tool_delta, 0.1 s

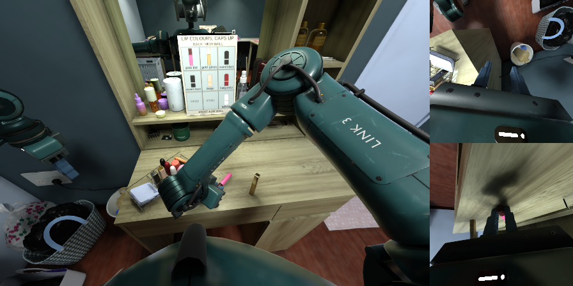R 9 435 267, 44 74 51, -77 1 64, 15. L -424 331 255, 0 100 0, -91 0 42, 42. Base. Head -7 41. Camera 1213, 0 66 75, 100 0 0

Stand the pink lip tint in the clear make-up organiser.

R482504476499504505485 L500500500 B500500500
